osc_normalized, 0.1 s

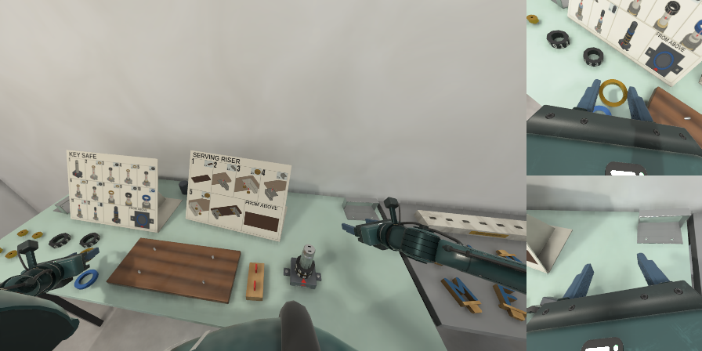R 529 -245 913, 72 24 -65, 34 -94 3, 78. L 321 625 861, 71 37 -60, 45 -89 -1, 48. Base. Camera 115 13 1402, 79 12 -60, 15 -99 0

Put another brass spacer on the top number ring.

[0.000, 0.000, 0.000, 0.000, 0.000, 0.000, -0.43, 0.019, -0.150, 0.033, 0.005, 0.005, -0.060, 0.29, 0.000, 0.000, 0.000]
